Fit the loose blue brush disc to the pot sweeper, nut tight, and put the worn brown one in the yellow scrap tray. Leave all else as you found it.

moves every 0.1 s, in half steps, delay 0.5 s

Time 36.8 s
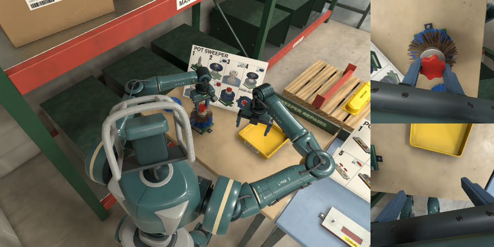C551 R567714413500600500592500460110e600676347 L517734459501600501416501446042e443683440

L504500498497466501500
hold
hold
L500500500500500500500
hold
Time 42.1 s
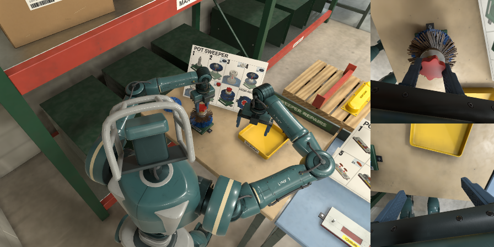C551 R567715413500600500592500460110e600676347 L517734459500600500579500561042e444686440

L501500498500388500500e500492500
L501500498502388501500
L501500498499388502500
L501500498499388502500
L501500498501388503500
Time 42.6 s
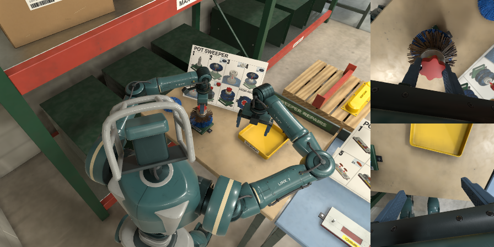C551 R567715413500600500592500460110e600676347 L517734459500600500488500599042e444686440

L501500498501388503500
L501500498499388502500
L501498498499390502500
L501498498499390502500
L501498498499388502500
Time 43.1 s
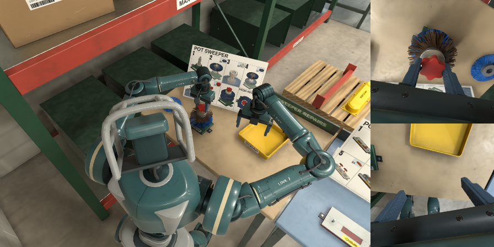C551 R567715413500600500592500460110e600676347 L517734459501600500408501539042e444684440

L501498498499388502500
L501498498499392502500
L501498498499410502500
L501498498499434502500
L501498498499466502500
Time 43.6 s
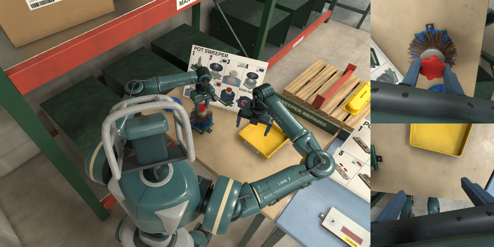C551 R567715413500600500592500460110e600676347 L517734459501600500419501441042e443684440

hold
hold
L501500498499504502514
L501500498497512501513
L500500500500538500500
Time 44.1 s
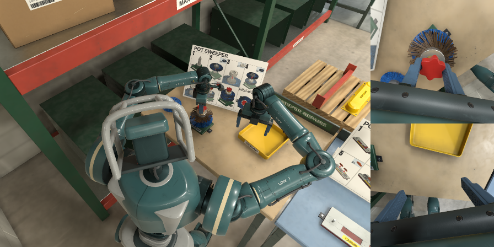C551 R567715413500600500592500460110e600676347 L517734459500600501486501401042e444683440

L499500502500568500500
L499500502500592500500
L500500500500604500500
L500500500500610500500
L500500500500612500500
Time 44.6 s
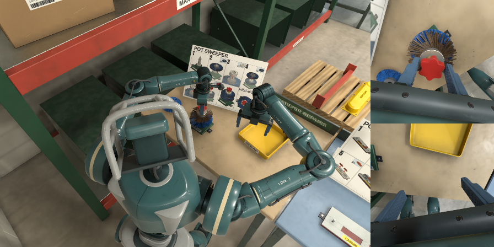C551 R567715413500600500592500460110e600676347 L517734459500600500481500402055e444683440

L500500500500612500500
L500500500500612500500
L500500500498612499500
L500500500498612499500
L500500500500610500500
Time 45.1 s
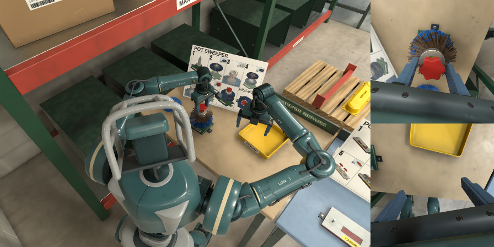C551 R567715413500600500592500460110e600676347 L517734459500600500411500454055e444684440

L500500500500610500500
L500500500500612500500
L500500500500612500500
L500500500500612500500
L500500500498612499500
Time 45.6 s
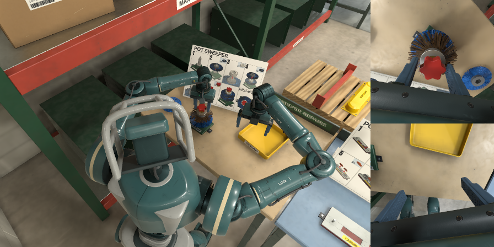C551 R567715413500600500592500460110e600676347 L517734459500600500416500554055e444685440

L500500500498612499500
L500500500498610499500
L500500500500610500500
L500500500500612500500
L500500500500612500500
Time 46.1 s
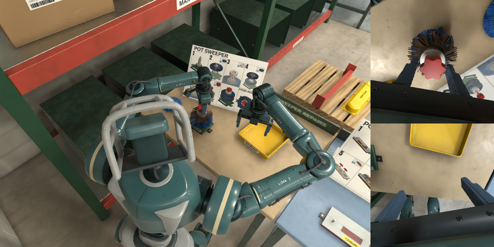C551 R567715413500600500592500460110e600676347 L517734459500600500504500600055e444685440

L500500500498612499500
L500500500498612499500
L500500500500608500500
L500500500500592500500
L500500500500572500500
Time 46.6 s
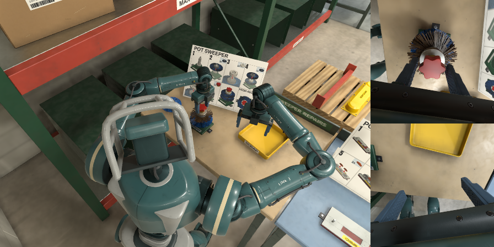C551 R567715413500600500592500460110e600676347 L517734459500600500588500547055e444686440

L500500500500548500500
L500500500500530500500
L500500500500514500500
hold
hold
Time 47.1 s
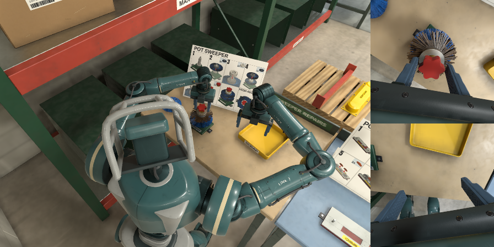C551 R567715413500600500592500460110e600676347 L517734459500600500590500457055e444686440

L500500500500500500476
hold
hold
hold
L501500498500498500500
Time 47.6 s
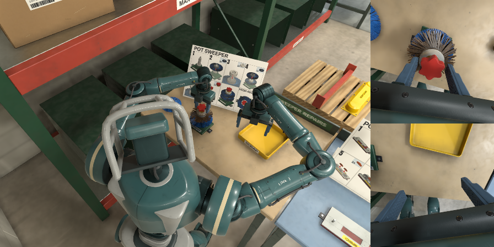C551 R567715413500600500592500460110e600676347 L517734459500600500580500440055e444686440

L501500498500488500500
L501500498500472500500
L501498498500446500500
L501498498500422500500
L501498498500406500500
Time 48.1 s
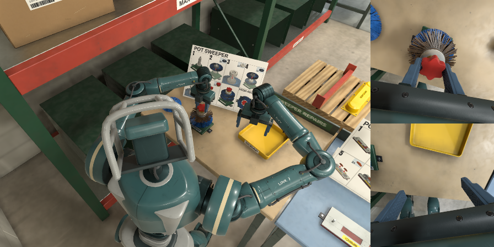C551 R567715413500600500592500460110e600676347 L517734459500600500580500440042e444686440

L501496498500398500500
L501496498502394501500
L501496498502394501500
L501496498502394501500
L501496498502394501500
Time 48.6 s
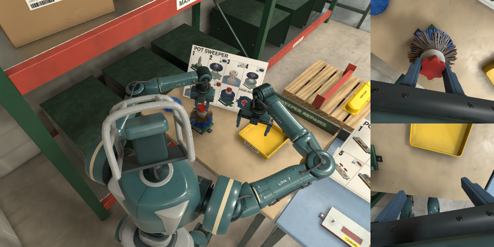C551 R567715413500600500592500460110e600676347 L517734459500600500600500492042e444686440

L501496498502396501500
L501496498501394503500
L501496498501394503500
L501496498501394503500e504490498
L501496498501394503500
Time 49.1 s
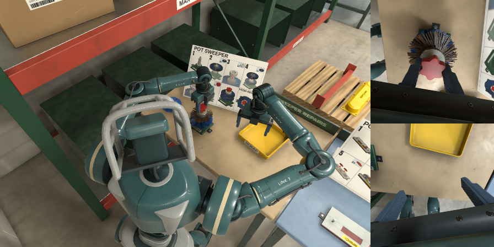C551 R567715413500600500592500460110e600676347 L517734459501600500562500579042e444686440

L501496498501394503500
L501496498501394503500
L501496498501394503500
L501496498501394503500
L501496498499394502500
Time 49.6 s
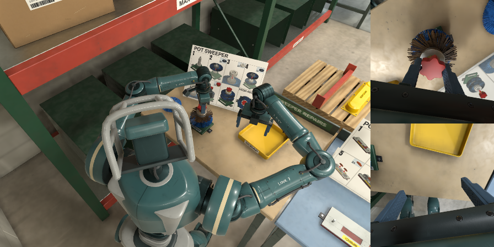C551 R567715413500600500592500460110e600676347 L517734459500600500468500595042e444685440

L501496498499394502500
L501496498501394503500
L501496498499394502500
L501496498499394502500
L501496498499394502500
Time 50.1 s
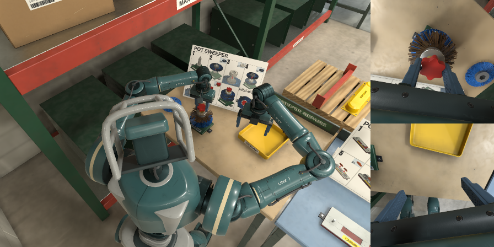C551 R567715413500600500592500460110e600676347 L517734459501600500403501526042e444684440

L501496498499398502500
L501496498499414502500
L501496498499438502500
L501498498500466500500
L500500500500488500500
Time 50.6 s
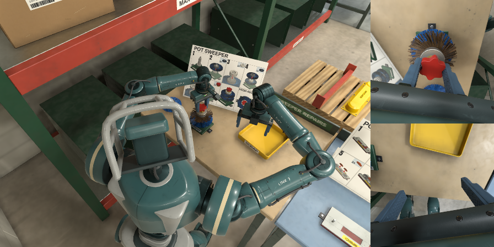C551 R567715413500600500592500460110e600676347 L517734459501600500425501434042e443684440

hold
hold
R487502513500500500464 L497478501
R470504528 L489460502500498500500
R451508545 L457464510500492500500e461474505
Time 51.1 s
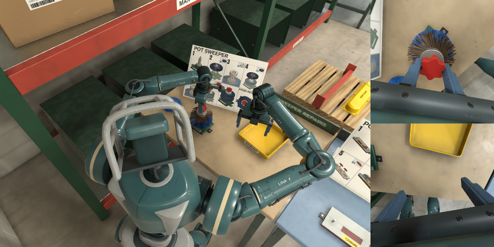C551 R567715413500600500592500460110e600676347 L517733459500600500465500406042e444683440

R438510558 L422480516500488500500
R430512566 L399494522500486500500
R429512568 L394504523500484500500
R430512566 L392510522499484502500
R430512566 L395514522499484502500
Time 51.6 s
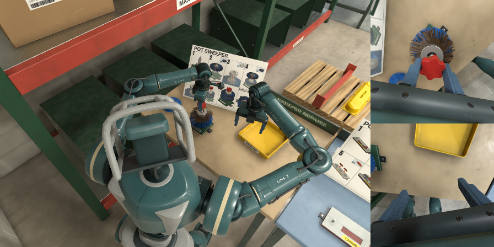C551 R561715419500600500592500460090e597676353 L513727459500600500467500406042e441680440

R429512568e434496564 L400528521499486502500
R429512568e427494560 L411548518499486502500
R430514566 L436574513500490500500
R433518566 L464594507
R438532562 L486602503500498500500
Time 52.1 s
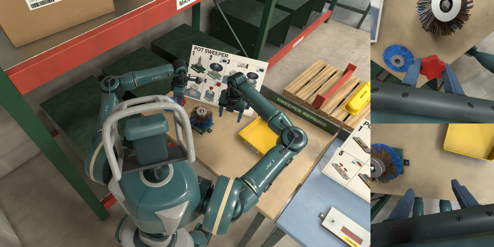C551 R542719436500600500592500460074e583675374 L485728466500600500481500402042e414681441

R446542553502500501500 L496602499
R463540538 L500580500
R477530523 L500556500502500501500
R491516511 L500536500
L500524500
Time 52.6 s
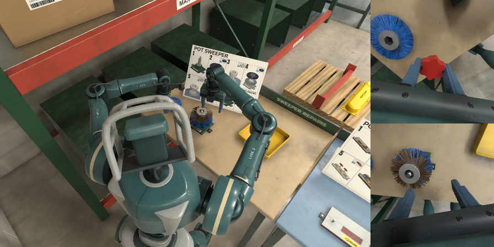C551 R523724454500600499592499460074e561677389 L471749468500600500489500401042e401690439

hold
L500502500
R500500500
hold
R499504502 L500502500500500500516
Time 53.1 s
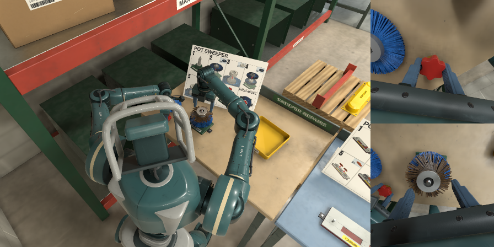C551 R517731459500600500592500460074e553681393 L471764468500600500489500401042e402696439

R496520507
R491536511 L500500500
R492542509
R498536503
R499520502 L500498500
hold
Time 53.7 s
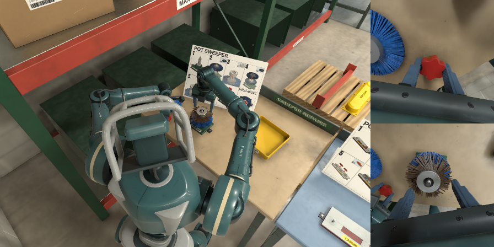C551 R516732460500600500592500460074e552681393 L471764468500600500489500401051e402697439

R500500500
R500500500500500500466
R500500500
hold
hold
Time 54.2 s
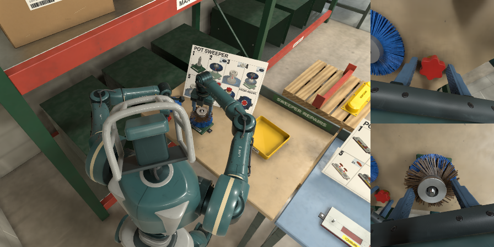C551 R515740461500600500592500460074e551685394 L471764469500600500489500401058e402696439

hold
hold
L500498500500500500512
L500482500
L501462503
L504448519
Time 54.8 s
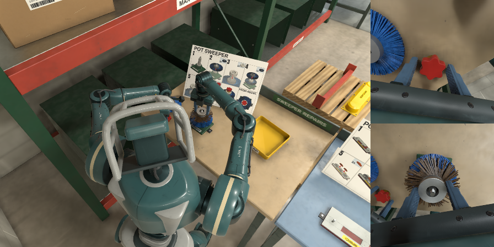C551 R515740461500600500592500460053e551685394 L471764469500600500489500401058e402696439

L508448539
L515470565498500499500e542480513
L516496585e559492512
L517506590e567504511
L514510584e573510510
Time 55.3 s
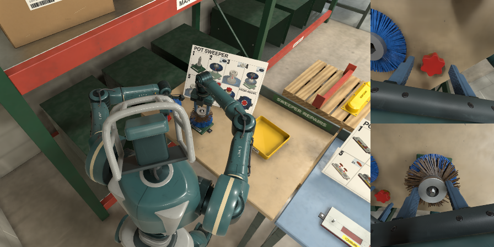C551 R515740461500600500592500460052e551685394 L471759469500600501489500401070e402694440

L510508564e562512505
L507504543
L505504522
hold
hold
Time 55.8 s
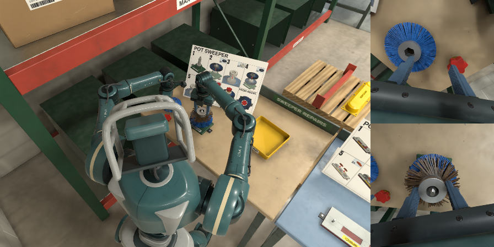C551 R515740461500600500592500460052e551685394 L475754489500600499489499401070e418692443

hold
R500480500
R503460495
R521456471
R542466444
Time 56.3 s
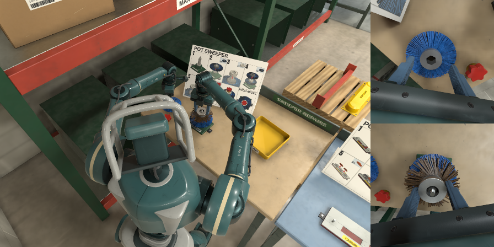C551 R515740461500600500592500460052e551685394 L476755497500600500489500401070e424694443

R559486424
R566502414
R567510412
R567512412
R567522412
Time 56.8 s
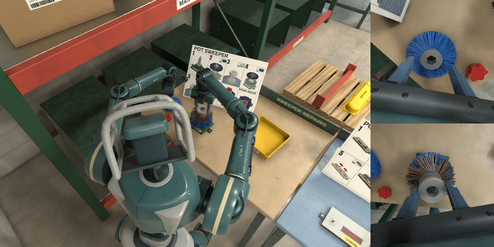C551 R518732457500600501592500461052e560680390 L476755497500600500489500401070e424694443

R561536418
R547562435
R534586455
R517598478
R505600492
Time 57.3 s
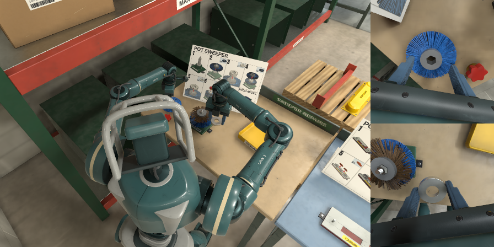C551 R536733435500600501592501461052e585681373 L476755497500600500489500401070e424694443

R501580498
R500556500500500500500e498518503
R500536500 Le502498501
R500522500
R500510500 L500498500
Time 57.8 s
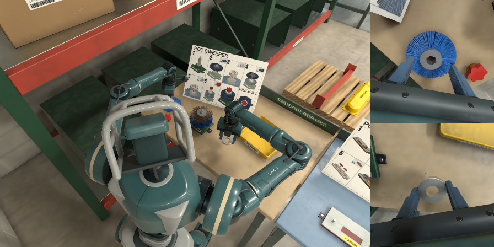C551 R546754423500600500592500461052e593692364 L476755497500600500489500401070e424694443

hold
hold
hold
R500500500500500500515
R500500500500500500510
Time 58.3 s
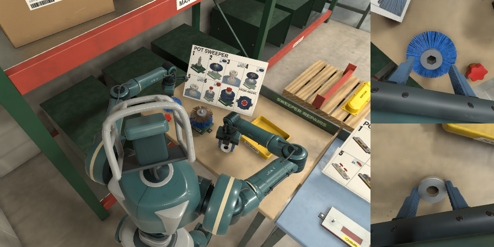C551 R546766423500600500592500461052e592695365 L476755497500600500489500401070e424693443

hold
R501496498500500500510
R500478500
R500454500
R500428500
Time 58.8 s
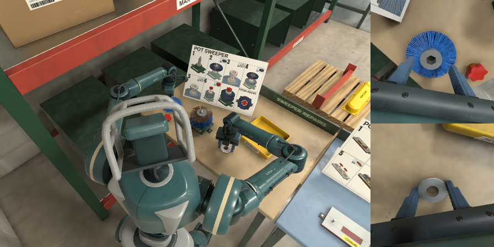C551 R546766423500600500592500461062e592695365 L476755497500600500489500401070e424693443

R499408502
R496400507
R490400515
R474416536
R457436555
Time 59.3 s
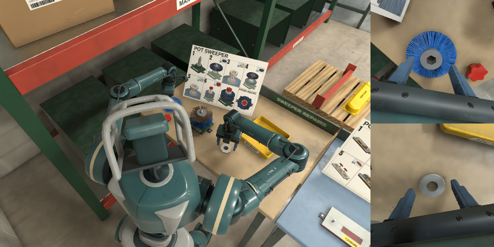C551 R546757423500600500592500460072e593691364 L476755497500600500489500401070e424693443

R444464571
R440484580
R435496584
R434498586
R434500586
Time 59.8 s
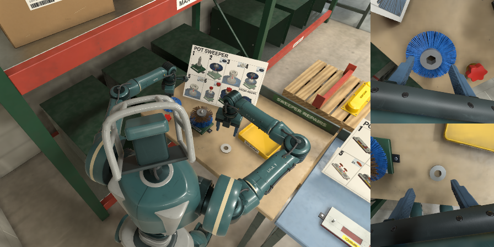C551 R540733430500600500592500460072e587681370 L476755497500600500489500401070e424693443

R439504582
R454530563
R472554539
R488558518
R498544506
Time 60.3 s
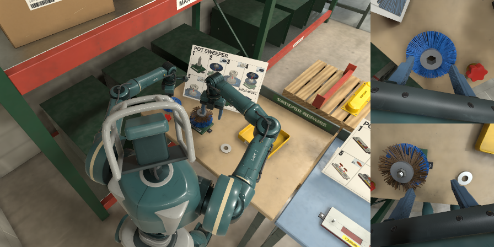C551 R523730452500600499592499460072e564680388 L476755497500600500489500401070e424693443

R500524500
hold
hold
R502500501502500501466
hold
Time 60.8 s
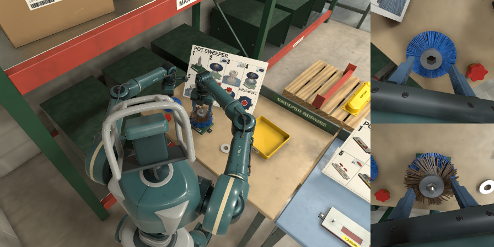C551 R515741461500600499592499460072e551686394 L476755497500600500489500401070e424693443

hold
hold
hold
hold
hold
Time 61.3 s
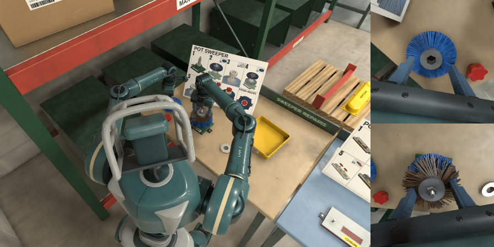C551 R515742461500600500592500460059e552686394 L476755497500600500489500401070e424693443

hold
R500480500498500499500
R500460500
R501440498
R507434497
R531442489500502500500
R559460479500504500500
